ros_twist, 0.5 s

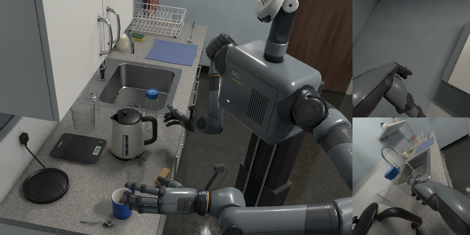R 156 -416 157, 79 -53 -32, -61 -74 -28, 0, tips 66 95 79, 27 81 105, 6 85 111, -16 79 106. L 573 97 457, 27 -93 -26, -92 -17 -35, 96, tips 17 13 122, 29 -106 123, 6 -107 125, -18 -107 121. Camera 928 632 1162, -50 -62 -60, -81 58 8

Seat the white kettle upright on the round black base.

right_twist: {linear: {x: 0.071, y: -0.037, z: -0.021}, angular: {x: -0.07, y: -0.04, z: -0.01}}
right_gripper: {position: 0.000}
right_thumb: {thumb_x: 0.000, thumb_y: 0.000, thumb_z: 0.000}
right_index: {index_x: 0.000, index_y: 0.000, index_z: 0.000}
right_middle: {middle_x: 0.000, middle_y: 0.000, middle_z: 0.000}
right_ring: {ring_x: 0.000, ring_y: 0.000, ring_z: 0.000}
left_twist: {linear: {x: 0.000, y: 0.000, z: 0.000}, angular: {x: 0.00, y: 0.00, z: 0.00}}
left_gripper: {position: 0.096}
left_thumb: {thumb_x: 0.000, thumb_y: 0.000, thumb_z: 0.000}
left_index: {index_x: 0.000, index_y: 0.000, index_z: 0.000}
left_middle: {middle_x: 0.000, middle_y: 0.000, middle_z: 0.000}
left_ring: {ring_x: 0.000, ring_y: 0.000, ring_z: 0.000}
